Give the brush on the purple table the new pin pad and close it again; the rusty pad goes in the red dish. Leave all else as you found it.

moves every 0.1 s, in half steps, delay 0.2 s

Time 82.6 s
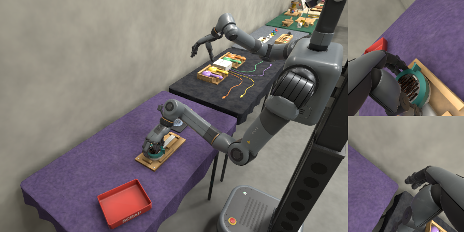C536 R545624563500600500416500554096t517487622i529606624m506607625r482607621e641622574 L483696454500600500572500569080t517500624i528405624m506404625r487458557e571662415

L500490500
L500482500
L500474500
L500472500
L500474500
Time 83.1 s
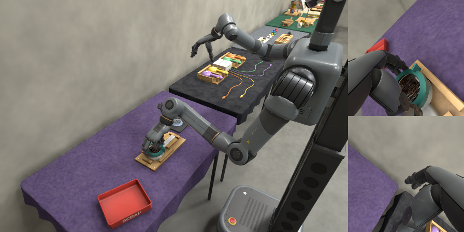C536 R545624563500600500416500554096t517487622i529606624m506607625r482607621e641622574 L483693454500600500573500569080t517501624i528405624m506404625r486457556e571661415

L500484500
hold
hold
hold
L514500488500506500500
L529498475500514500500
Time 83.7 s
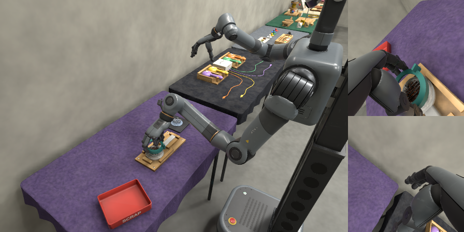C536 R545624563500600500416500554096t517487622i529606624m506607625r482607621e641622574 L483689454500600500572500569080t517501624i528405624m506404625r486457556e570661416

L539496463500534500500e542510427
L545494459500556500500
L549496457500570500500
L549496457500576500500
L549500457500578502500e562466380
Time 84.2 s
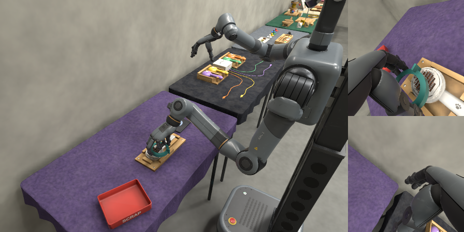C536 R545624563500600500416500554096t517487622i529606624m506607625r482607621e641622574 L491688447500600500588500548080t517501624i528405624m506404625r486457556e579663401

L547508457500578500500e556450380
L545520459500578500500t499488501i500507501m500506500e547440391
L539532463500576500500e535432403
L529548473500566500500e514438426
L516558484502550500500e495454452
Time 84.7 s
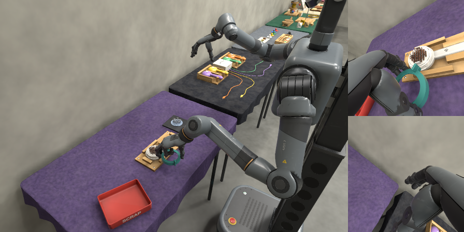C536 R545624563500600500416500554096t517487622i529606624m506607625r482607621e641622574 L505691435500600499595500470080t517501624i528405625m506404625r486457556e596649365

L506556492502528500500e493480480
L500544496t502487501i500507501e498500500
L498524498e500504506
L500508500e500502504
Le500502502
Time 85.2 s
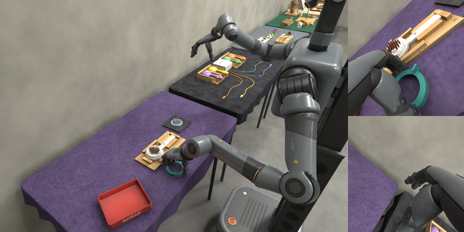C536 R545624563500600500416500554096t517487622i529606624m506607625r482607621e641622574 L509703432500600500581500441080t516501624i528406625m506404625r486457556e595643359

hold
Lt501490501i500505501m500505500
Lt500497500i500502500m500502500
Lt500501500i500499500m500499500
Lt500501500i500499500
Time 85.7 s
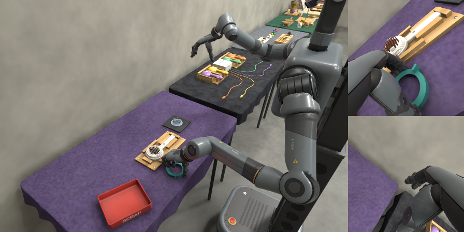C536 R545624563500600500416500554096t517487622i529606624m506607625r482607621e641622574 L509704432500600500581500442080t517501624i528405625m506404625r486457556e595644360

Lt500501500i500498500m500498500
Lt500502500i500498500m500497500
Lt500505500i500495500m500495500r500501502
L500498500t500504500m500497500r500501505
L500486500m500498500r500501505
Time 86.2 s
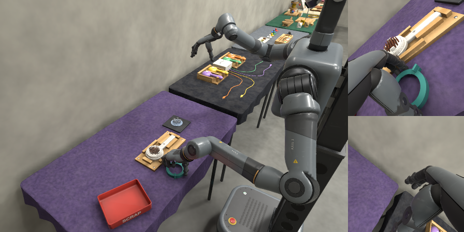C536 R545624563500600500416500554096t517487622i529606624m506607625r482607621e641622574 L509704432500600500581500442086t517504623i528402625m506401625r486457556e595644360

L500470500r500501505
L496452504r500501505
L488436510500498500500r500501504
L467432525500494500500r500501503
L447442542500490498500r500501502
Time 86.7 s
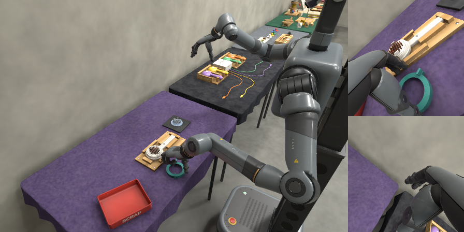C536 R545624563500600500416500554096t517487622i529606624m506607625r482607621e641622574 L508696432499600500582500442093t517508623i529399625m506399625r487459564e593641358

L432458552500488498500
L424474558500488500500
L426490558500490500500
L434502552500492500500
L453512539500494502500
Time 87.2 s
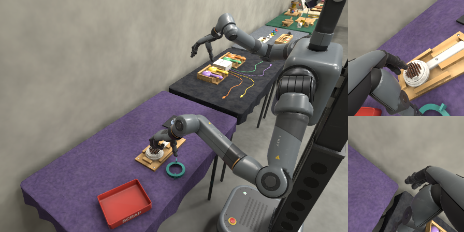C536 R545624563500600500416500554096t517487622i529606624m506607625r482607621e641622574 L491685445500600500587500450093t517508623i529399625m506399625r487460567e573647370

L473520521
L490516508
L498506502
hold
hold
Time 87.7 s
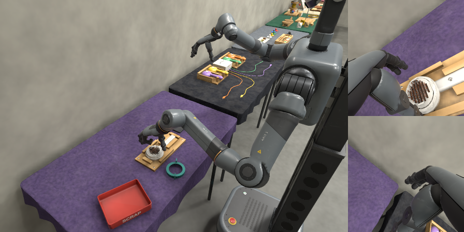C536 R545624563500600500416500554096t517487622i529606623m506607625r482607621e641622574 L482688452500600499588500453093t517508623i529399625m506399625r487460567e567649377

hold
Lt500501500m500502500
Lt500502500i500499500m500522496
Lt500503499i500497499m500542482
Lt500504499i500497499m500550461
Lm500535457
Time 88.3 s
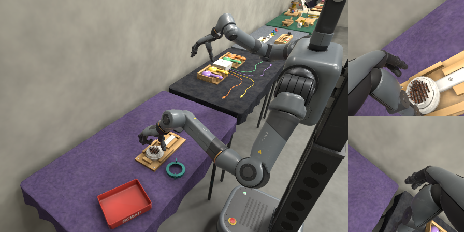C536 R545624563500600500416500554096t517487622i529606624m506607625r482607621e641622574 L482688452500600500588500453087t516509623i529398625m506412623r487460567e567649377

Lm500516469
Lt501501500i500499500m500504486
hold
Lt501500500i500503501
L500510498t500494502i499512502
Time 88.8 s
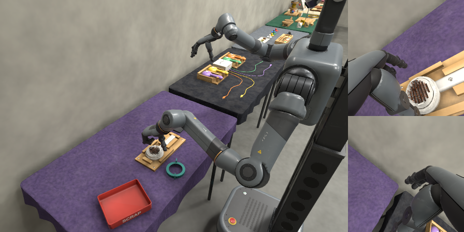C536 R545624563500600500416500554096t517487622i529606624m506607625r482607621e641622574 L482688452500600500588500453071t517513622i529394624m506456576r487460567e567649377

L500524496500498500500t500488502i499511501
L502532498t500486501i499512500
L500532500t499489500i499509499
L500522500t500492500i500504500
Lt500496500i500503500
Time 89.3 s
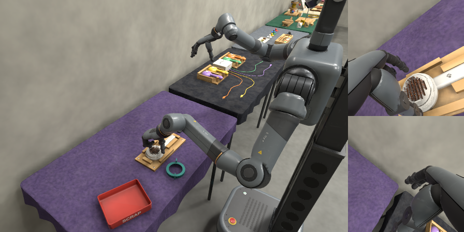C536 R545624563500600500416500554096t517487622i529606624m506607625r482607621e641622574 L482694451500600499589500454049t517498624i527411625m506456575r487460567e569650378

Lt500496500i500504500m500500499
Lt500501500i500501500
Lt500499500i500502500
L500500500t500502500
L500502502t500497500i500505500
Li500505500
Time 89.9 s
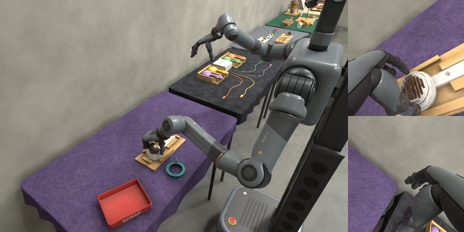C536 R545624563500600500416500554096t517487622i529606624m506607625r482607621e641622574 L482695452500600500589500454043t517495624i527414625m506456575r487460567e569650378

Li500505500
Lt500498500i500505500
Lt500498500i500500501
Lt500502500i500499500
Lt500499500i500504500
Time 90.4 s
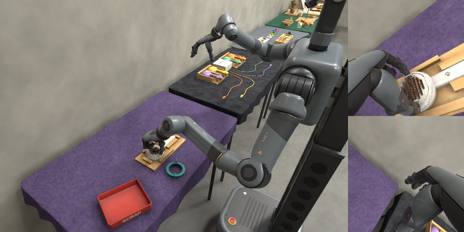C536 R545624563500600500416500554096t517487622i529606624m506607625r482607621e641622574 L482695452500600500589500454038t517492624i527420625m506456575r487460567e569650378

Lt500494500i499509499m500500497r500500498
Lt500490500i499512499r500500497
L500490500m500500497
L500478498t501490499i499512498m500500497r500500497
L500470498m500500497r500500497
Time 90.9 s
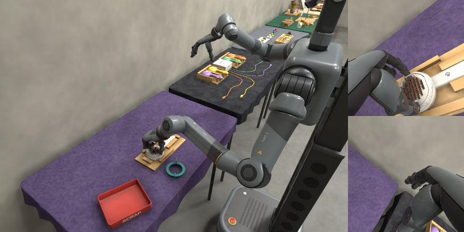C536 R545624563500600500416500554096t517487622i529606624m506607625r482607621e641622574 L482695452500600500589500454036t517491624i526421625m506456572r487460565e569650378

L502470500m500500497
L500478500i499510499m500500497r500500497
hold
Lt502489500m500500497r500499497
hold
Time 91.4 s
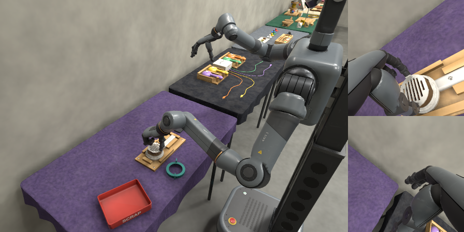C536 R545624563500600500416500554096t517487622i529606624m506607625r482607621e641622574 L482689452500600500589500454036t516492623i526422625m506456567r487460560e568649377

hold
L488500508m500499498r500499499
L469498519
L443496532
L421496544r500499499
L410504549
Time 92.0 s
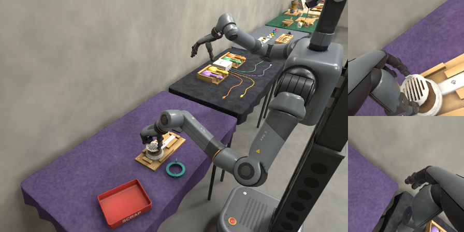C536 R545624563499600500416500554096t517487622i529606624m506607625r482607621e641622574 L478689454500600500589500454037t516491624i526422625m506455564r487458557e562649382

L408514549
L427538542
L449562528
L474566513
L492554504
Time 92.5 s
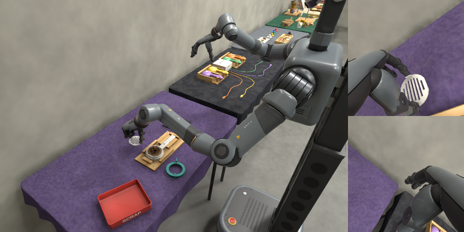C536 R545624563500600500416500554096t517487622i529606623m506607625r482607621e641622574 L456694466501600499589499454037t516491624i526422625m506455564r486457557e548646402

L500532500
L502514500
hold
hold
Lt502490500i499510499
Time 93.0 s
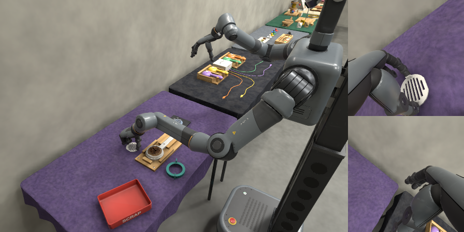C536 R545624563500600500416500554096t517487622i529606623m506607625r482607621e641622574 L453704467500600499589500454037t516491624i526422625m506455564r486457557e548647405

Lt501496500i500504499
Lt500501500i500499500
hold
Lt500502500i500498500
Lt500502500i500498500
Lt500499500i500499500m500501503r500501502
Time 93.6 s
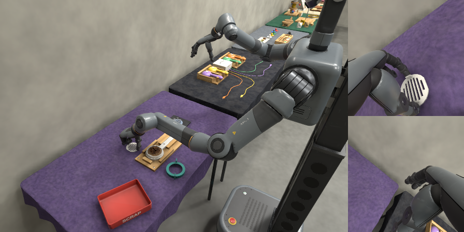C536 R545624563500600500416500554096t517487622i529606623m506607625r482607621e641622574 L453704467500600499589500454039t516493624i527420625m506455564r486457557e548647405

L500490500i500501500m500501511r500502510
L500474500t501495500i500505499m500501510r500502509
L508454494500502500500t500498500i500500499m500500508r500501507
L522438487500504498500t500498500i500501500
L541434477500508498500t500498500i500497501m500500501
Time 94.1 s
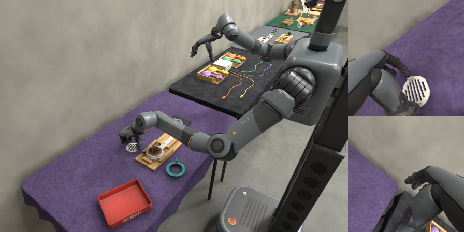C536 R545624563500600500416500554096t517487622i529606624m506607625r482607621e641622574 L454700467500600499589500454036t517491624i526422625m506456573r487460565e548646403

L559444466500510500500
L573460458500510500500i500499500
L579474454500510500500e548498421
L577490456500510498500
L571504462500508498500
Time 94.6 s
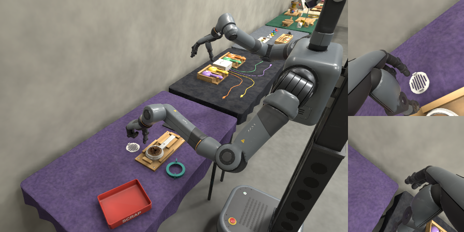C536 R545624563500600500416500554096t517487622i529606624m506607625r482607621e641622574 L468686459499600500585501447035t517489624i527419625m506456575r487460566e557646384

L555516472
L531520483
L512516492
L502508500
hold
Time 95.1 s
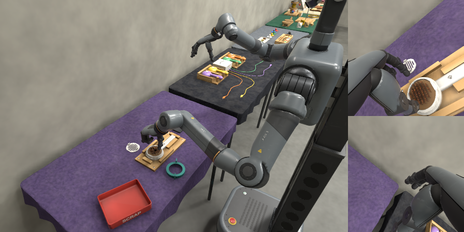C536 R545624563500600500416500554096t517487622i529606623m506607625r482607621e641622574 L482688452499600500583501444035t517489624i527419625m506456575r487460566e566647375

L500500500
hold
L500508500
L500520500
L502528500
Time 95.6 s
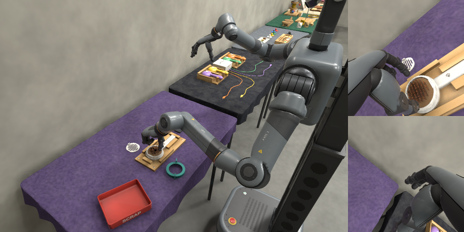C536 R545624563500600500416500554096t517487622i529606623m506607625r482607621e641622574 L482689452500600500583500444035t517489624i527419625m506456575r487460566e567647375

L502530498
L500520498
L500508500
hold
hold
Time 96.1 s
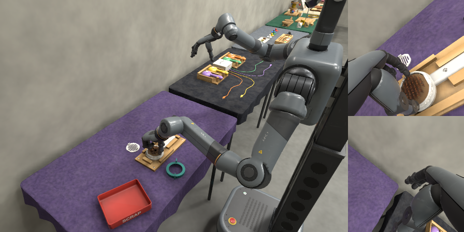C536 R545624563500600500416500554096t517487622i529606624m506607625r482607621e641622574 L482695451500600500583500444035t517489624i527419625m506456575r487460566e568648376

Li500501500
L500500500t500495500i500505500
L498502502
Li500505500
Lt500501500i500505500
Lt500498500i500503500
Lt501493499i500506499m500500497r500500498
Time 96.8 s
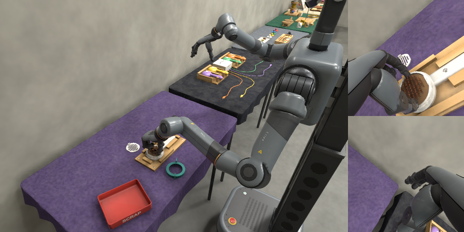C536 R545624563500600500416500554096t517487622i529606624m506607625r482607621e641622574 L482695452500600500583500444029t517486624i526424625m506456575r487460566e568648377

Lt501488499i499509498r500500497
Lt501489499m500500497
Lt501488499i499511498m500500497r500500497
L502496500m500500497r500500497
L502486500m500500497
L500474500m500500497r500500497
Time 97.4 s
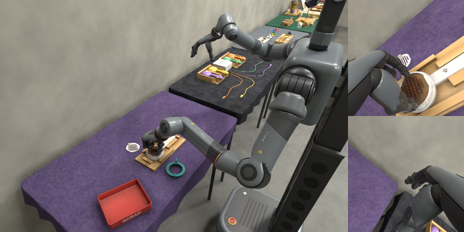C536 R545624563500600500416500554096t517487622i529606624m506607625r482607621e641622574 L482695452500600500583500444027t516484624i526425625m506456571r487460563e568648377

L500470500
L500472500m500500497r500499497
L500482500
Lm500500497r500499498
hold
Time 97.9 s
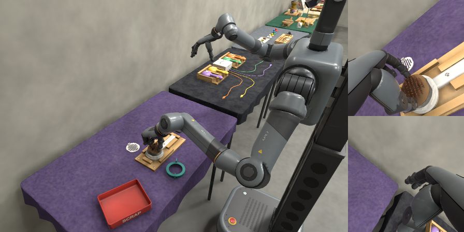C536 R545624563500600500416500554096t517487622i529606624m506607625r482607621e641622574 L482689452500600500583500444027t516484624i526425625m506456567r487459559e567647375

hold
L495498482m500499499r500499499
L487494462500498500500
L480492437500492500500
L476492419500488500500
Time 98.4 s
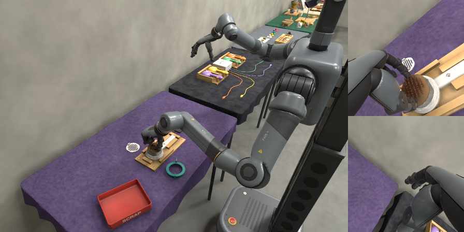C536 R545624563500600500416500554096t517487622i529606623m506607625r482607621e641622574 L482689451500600500583500444027t516484624i526425625m506456564r487458557e567647375

L471490409500484500500
L469490405500480500500
L469492403498478500500
L469494403498478500500
L469494403500478500500t503489498
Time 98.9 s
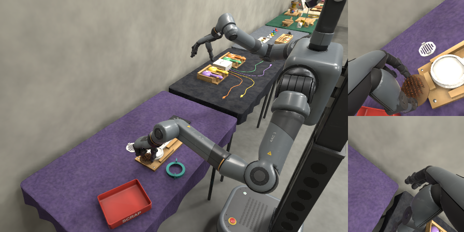C536 R545624563500600500416500554096t517487622i529606624m506607625r482607621e641622574 L474686426500600500590500456027t516484624i526425625m506455563r486458556e571641366

L469496403500478500500
L469500403500478500500
L469504405498480500500
L473512411498484500500
L476520425500488500500
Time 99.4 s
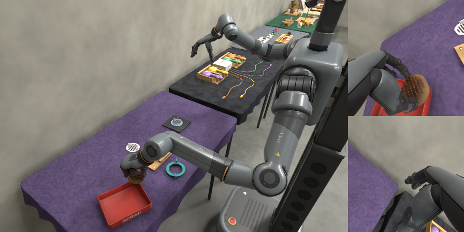C536 R545624563500600500416500554096t517487622i529606624m506607625r482607621e641622574 L466685402500600500596500474027t517484623i526425625m506455563r486458556e573639362

L483526451
L493528478
L498518494
hold
hold
